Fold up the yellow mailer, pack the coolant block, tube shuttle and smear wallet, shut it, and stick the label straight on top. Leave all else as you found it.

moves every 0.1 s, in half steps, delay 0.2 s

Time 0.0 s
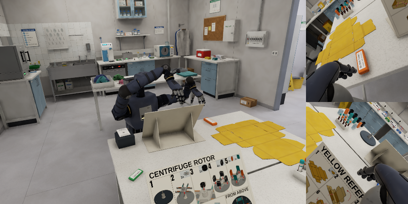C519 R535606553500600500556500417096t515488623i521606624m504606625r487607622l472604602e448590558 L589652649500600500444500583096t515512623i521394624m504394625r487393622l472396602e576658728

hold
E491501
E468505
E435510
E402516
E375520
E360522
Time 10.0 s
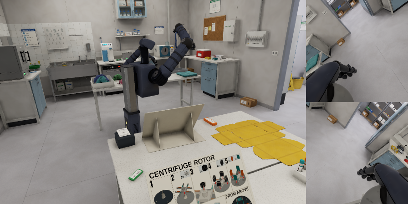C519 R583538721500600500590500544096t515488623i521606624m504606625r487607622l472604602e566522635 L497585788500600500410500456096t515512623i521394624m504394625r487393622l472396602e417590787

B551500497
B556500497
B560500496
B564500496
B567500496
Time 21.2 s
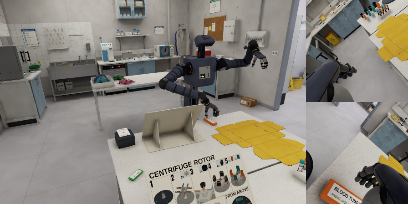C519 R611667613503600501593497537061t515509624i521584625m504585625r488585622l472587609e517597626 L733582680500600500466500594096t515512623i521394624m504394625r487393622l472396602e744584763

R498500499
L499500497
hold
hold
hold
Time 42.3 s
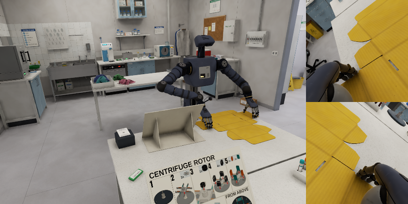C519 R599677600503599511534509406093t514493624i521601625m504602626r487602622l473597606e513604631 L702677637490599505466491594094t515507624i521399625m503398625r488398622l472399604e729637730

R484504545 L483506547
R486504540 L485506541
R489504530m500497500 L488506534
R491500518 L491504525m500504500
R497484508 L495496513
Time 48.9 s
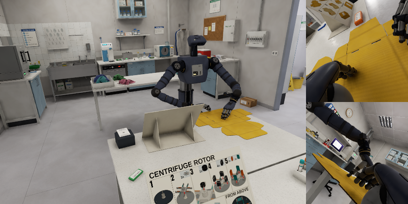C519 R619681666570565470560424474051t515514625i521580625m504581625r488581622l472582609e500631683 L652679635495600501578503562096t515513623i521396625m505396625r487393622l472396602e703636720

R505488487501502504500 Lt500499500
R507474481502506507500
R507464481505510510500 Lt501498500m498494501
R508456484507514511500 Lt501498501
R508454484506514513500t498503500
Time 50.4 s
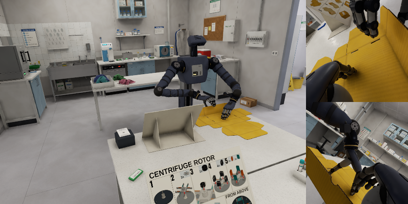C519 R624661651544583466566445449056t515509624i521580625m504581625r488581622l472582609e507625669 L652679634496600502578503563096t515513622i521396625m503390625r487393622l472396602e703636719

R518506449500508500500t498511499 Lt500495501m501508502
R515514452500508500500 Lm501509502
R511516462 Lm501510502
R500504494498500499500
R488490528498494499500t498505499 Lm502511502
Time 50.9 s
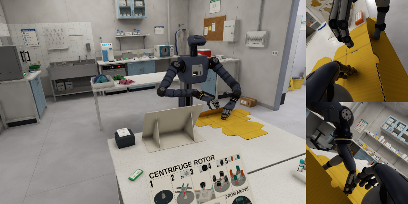C519 R628662640539585465563448442050t515515624i521580625m504581625r488581622l472582609e514625665 L652679634495600501578503563096t515513623i521396625m503390625r487393622l472396602e703636720

R482490547498492499500t499502500 Lt500494502m501512502
R481496548499490497500e476492513 Lt500493502
R489502530t500498500e483494507 Lt500492502m502513502
Rt500497500e495498502
Rt500496500 Lt500491502m502514503
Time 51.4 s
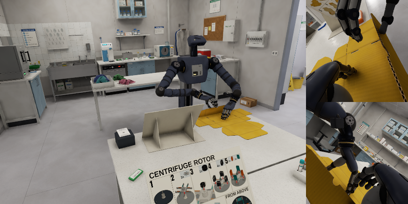C519 R625660649542584466565446447045t514520624i521580625m504581625r488581622l472582609e509624667 L651679634495600501578503563096t515513623i521396625m503390624r487393622l472396602e703636720

Rt500496500 Lt500492502m502515503
Lt500493502
Rt500497501 Lt499495501m501516503
Lt499496500
R502504494 Lm501517503
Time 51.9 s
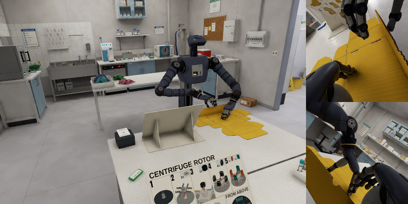C519 R625660649542584466565446447051t515514624i521580625m504581625r488581622l472582609e509624667 L651679634495600501578503563096t516512623i521396625m504391624r487393622l472396602e703636719

Lm502517503
hold
Lm502517503
Rt499502500 L504524508m502518503
hold
Lm501518502
Rt499503499
R496502499t499502499i500502500m500501500r500501500l500502500
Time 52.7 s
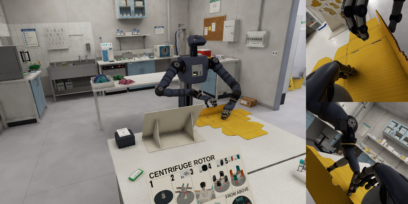C519 R625661649542584466565446447053t515512625i521580625m504581625r488581622l472582609e509624667 L651679634495600501578503563096t515511622i521396625m504393625r487393622l472396602e703636719

R464504506504494499500
R426506512509490499500t499500500i500502500m500502500r500502500l500502500
R403510498510494497500t499499500 Lt500497501
R404512479509502493500t499498500i500501500
R422516469507508492500t500498500
R444518466506510494500 Lt501497501
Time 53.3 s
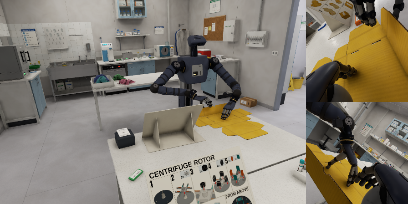C519 R609662649544585472566448446054t515513624i521582625m504582625r488583622l472585609e491614677 L651679634495600501578503563096t515511622i521396625m504395625r487393622l472396602e703636719

R473514463504506495500 Lm501515502
R496510458503502497500e505496491
R513504458503496499500
R518496460502490501500 Lm502514502
R521494463501488503500
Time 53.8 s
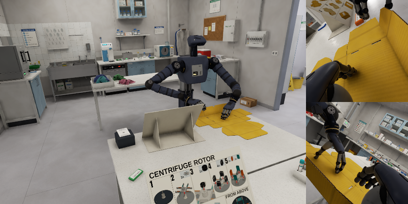C519 R599665641547584473561447441057t515510624i521582625m504582625r488583622l472585609e487611680 L651679634495600501578503563096t515511623i521396625m504395625r487393622l472396602e703636719

R523494464499486502500 Lt501497501
R528496469499486502500 Lm501514503
R533498473502486501500t499503500
R538500477502486501500 Lt501497500
R540502482499486502500t499503501 Lm501513502
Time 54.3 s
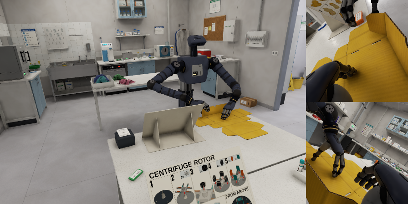C519 R606664632549585480568448449058t515509624i521582625m504582625r488583622l472585609e493609671 L651679634495600501578503563096t515510623i521396625m504395625r487393622l472396602e703636719

R540504489499486502500t500503501 Lt502498500
R541504493502486501500 Lt502497501m501513502
R541504504502486501500t500503500
R542504513501486503500
R537504515501488503500
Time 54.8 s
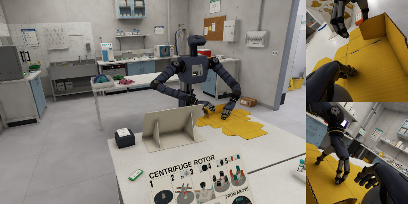C519 R615664629551585487574449457056t514511625i521582625m504582625r488583622l472585609e500608664 L651679634495600501578504562096t515510622i521396625m504394626r487393622l472396602e703636720

R526502511500492500500t501501499 Lm501512501
R493500495500502500500 Lm501512502
R459500479501516498500t502500500
R440498483499524497500t501499500
R439498498499522497500t501498500 Lm500511502
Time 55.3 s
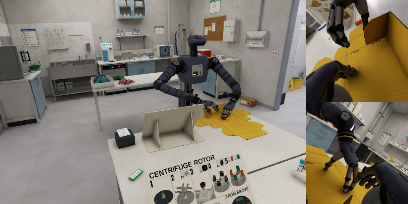C519 R621664632551586491578450462054t514513624i521582625m504582625r488583622l472585609e505607660 L651679634495600501578503562096t516510623i521396625m505394625r487393622l472396602e703636719

R461498501498514499500
R485500499500506500500t500499500 Lt501498501
hold
hold
Lt502498500
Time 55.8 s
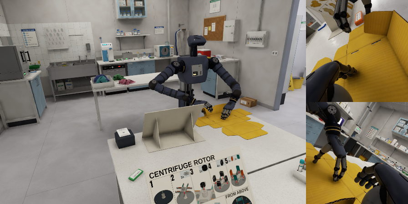C519 R609663630550585482571448452056t515511624i521582625m504582625r488583622l472585609e495609669 L651679634495600501578503562096t515510623i521396625m504394625r487393622l472396602e703636719

hold
Lm501510502
hold
hold
Lt502497501
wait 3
Lt502498501
hold
hold
Lt502498500m500509501
hold
hold
Lm500509502
Lt502498501
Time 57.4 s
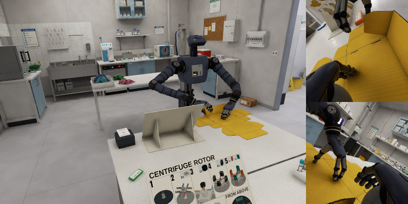C519 R609664630550585483571448452057t515511624i521582625m504582625r488583622l472585609e495609669 L651679634496600501578503562096t515510623i521396625m504394625r487393622l472396602e703636719

hold
hold
Lm501509503
hold
Lt502499500
Lt502499500
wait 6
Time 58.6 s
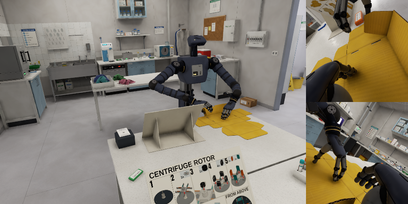C519 R609664630550585483571448452057t515511624i521582625m504582625r488583622l472585609e495609669 L651679634495600501578503562096t515510623i521396625m504394625r487393622l472396602e703636719

Lm500509502
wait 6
Lm501508501
hold
hold
Lt503498501
hold
Lm500508502
Lt503499500
hold
hold
Re499512508 Lt503498500
Re497522514 Lm500508503
Re497524516
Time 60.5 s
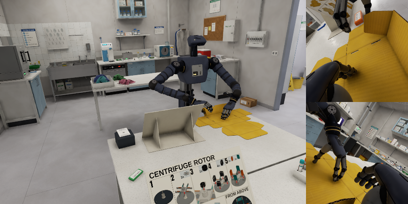C519 R609664630550585483571449452057t515511624i521582625m504582625r488583622l472585609e495609669 L651679634496600501578503562096t515510623i521396625m504394625r487393622l472396602e703636719

R503502499e499522515
Re499520515
Re500518513
hold
hold
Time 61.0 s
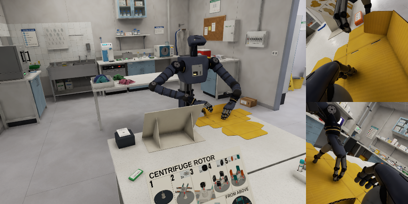C519 R609664630550585483571448452057t515511624i521582625m504582625r488583622l472585609e495616674 L651679634495600501578503562096t516509622i521396625m504393626r487393622l472396602e703636720

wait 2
Lt502499501
Lm501509501
hold
Lt502499500
R501498490504502499500i500501500m500501500l500501500 L506524508508500496500
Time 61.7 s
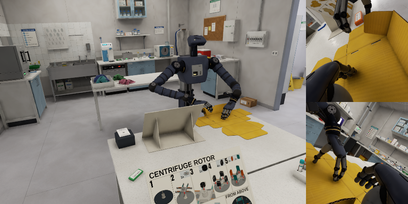C519 R609664630550585483571448452057t515511624i521582625m504582625r488583622l472585609e495616674 L651679634495600501578503562096t516510623i521396625m504394625r487393622l472396602e703636719

R502492471518508498500 L507522511510500495500
R503486455529512495500r500501500 L508522513513500494500t502498500
R502486452534514495500 L505520515512498496500t501500501m501510503
R500488458534516495500 L503518522510494495500t498500501i500501500m501514503r500503500l500501501
R499490461532516494500 L500516532510488495500t498501501m502516503
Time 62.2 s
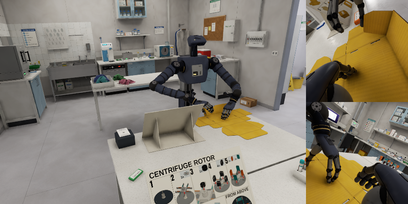C519 R610661623552585494565456438057t515511624i521583625m504583625r487584622l472586609e497609667 L652679635496600503578501563096t517509623i521396625m503391624r487393622l472396602e703635719

R497492467529514495500t500499500 L498516542510484495500t498498501i500502500m502521502r500505500l500503502
R495494473525512496500 L497514545510482497500m502521502r500503500
R495496477523510495500 L494514547510480497500t500495501i500499499m501511501r500504500
R496498480523510495500 L494512547508478496500t500497500m501504500r500503500l500502501
R495498479524510498500i500501500m500501500r500501500l500501500 L490512545508480496500t500496500m501504500r500504500l500503502
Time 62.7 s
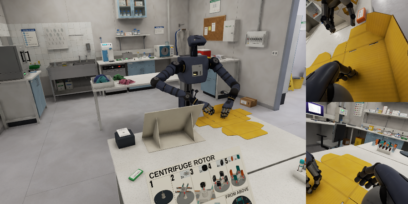C519 R609659616555583508555470422058t515510624i521583625m504583625r487584622l472586609e500602662 L650678642495600504569501572091t515507624i521403627m504400625r487398622l472399604e706637725

R494500481527510497500 L489510543508482496500r500503500
R496500482527512495500t500499500i500501500 L489508537507486498500
R496502486525510496500e545412461 L495510521507492498500
R490500486520510498500e557404465 L499512510t500494501i500495499m501504501
R486498480515510499500e554416474 L500514506t500484501i500501500m501507501
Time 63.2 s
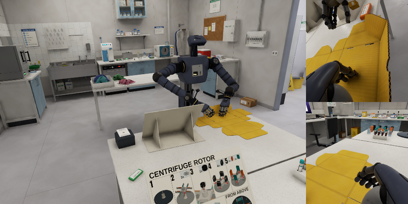C519 R608659611561576523546489412060t515509624i521584625m504584625r487585622l472587609e508584653 L648678651495600505556499583086t515503624i521404627m503399624r487403622l472403606e707641734

R487502483520510498500m500501500r500501500e545448482 L502518507t501473500i500507501m501510501
R485504482527512497500e529474489 L502524507t501475498i500510501m501512501
R486504480532514494500t500499500i500501500l500501500e517490493 L500530506503500497500t501489499i500503500m501510501
R487506476534514495500e510502495 L501534509501500496500t500505500i500499498m500505501
R488508475534514495500e510504495 L502538511496500494500t500510500i500496497m500503501
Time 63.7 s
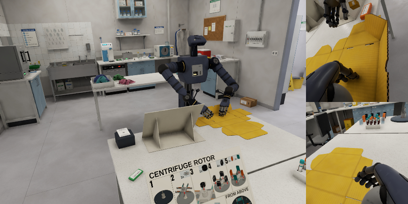C519 R604658607566568531536507407060t515509624i521584625m504585625r487585622l472587609e518571649 L647678651495600504556500583060t515483625i520413629m504404624r487403622l472403606e707641734

R490508475535516495500e511510493 L502544511486500491500t500512501i501496498m500500501
R490510475535516495500i500501500m500501500r500501500e508510496 L502544513483500488500t500513501i501496499
R490510473534516495500e513510494 L504544514482500490500t500513500i500497499
R492512474534514495500t500499500e515512493 L506546513484500490500t501514499i500498499m500497501
R496510475534514495500e520512490 L509546512482500490500t501514499
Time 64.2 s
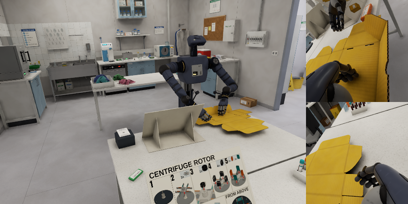C519 R601659602573555540526532409062t515508624i521585625m504585625r487586622l472588609e520573648 L646678652501599489556509582062t514485625i521408626m503408624r487403622l472403606e707643739

R496510475534516495500l500501500e518514491 L507546511484500490500t501515500i500498500
R497512478530514493500e512516496 L507544509492500493500
R500512483520510492500t500499500i500501500m500501500r500501500e508518496 L509544505499500496500
R501512490510506495500 L510542501503500497500m502497502
L512542502t502515500
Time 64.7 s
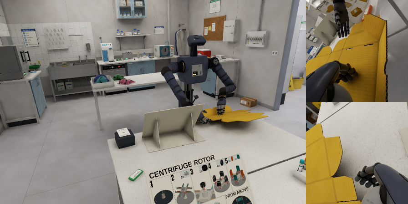C519 R600661598581539544518555419063t515508624i521586625m504586625r487586622l472589609e524576646 L646679653508595471557519580065t513486625i521405625m502407623r487403622l472403606e706646747

hold
L512542502
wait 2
Lt501513499
hold
R505506493
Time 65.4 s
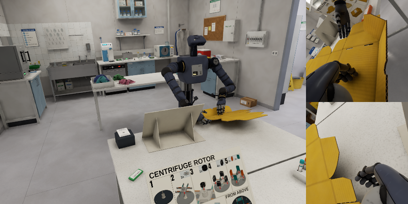C519 R600661597582537544517557420064t515507624i521587625m504587625r487587622l472589609e525578646 L646679653509595470557520580068t514489625i521405626m502407624r487403622l472403606e706646748

R505506491
hold
hold
hold
R494478498496492499500
R487452502492482499500
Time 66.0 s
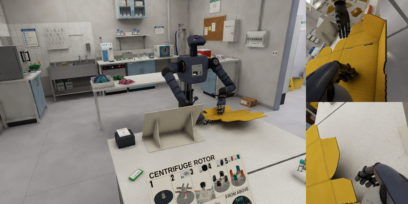C519 R600661597582537544517557420064t515507624i521587625m504587625r487587622l472589609e525578646 L646679653509595470557520580071t514492625i521405626m502407624r487403622l472403606e706646748

R482438502490478499500
R484440503490478499500
R482442502490478499500
R485446501492478499500
R492466499496486501500
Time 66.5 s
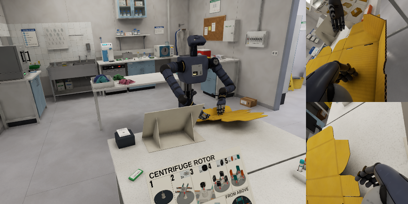C519 R596649599576539552529550419064t515507624i521587625m504587625r487587622l472589609e521571648 L646679653509595470557520580071t514492625i521405626m502407624r487403622l472403606e706646748

hold
hold
hold
R505504493
R510502491499500497500
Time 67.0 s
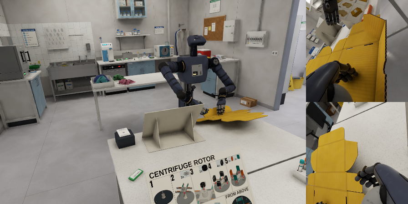C519 R593641600571541557537547420064t515507624i521587625m504587625r487587622l472589609e518567649 L646679653509595470557520580071t514492625i521405626m502407624r487403622l472403606e706646748

R517502487495500496500
R527502484491502495500
R539500480486504493500
R547496476482506490500
R552492472481508489500
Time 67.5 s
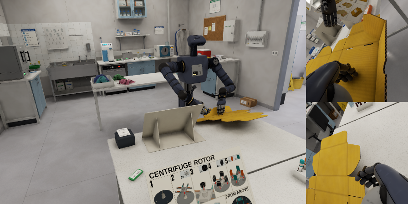C519 R597641598573542555538541417064t515507624i521587625m504587625r487587622l472589609e519569649 L646679653509595470557520580071t514492625i521405626m502407624r487403622l472403606e706646748

R557492469478512490500
R563488465474514489500
R564486461474516489500
R561484460474520491500
R557482458475524493500
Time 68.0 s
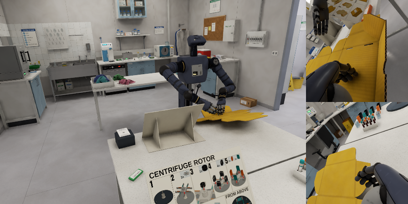C519 R613637590582544536532516407064t515507624i521587625m504587625r487587622l472589609e521576647 L646679653509595470557520580071t514492625i521405626m502407624r487403622l472403606e706646748

R549484458478528497500
R542486458481530500500
R531490460485530505500
R521494465490530509500e506542500
R512500470497530514500e506552502
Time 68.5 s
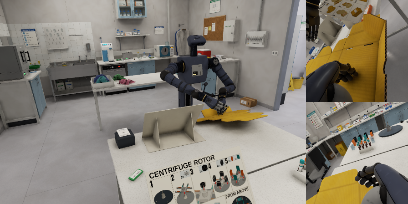C519 R625632579588547506509497400064t515507624i521587625m504587625r487587622l472589609e522586647 L646679653509595470557520580071t514492625i521405626m502407624r487403622l472403606e706646748

R501512479506526519500e505554504
R493516485510522520500e504554508
R486520491517518519500e503554510
R484524492523514512500e507550509
R483526494528510505500e511554510
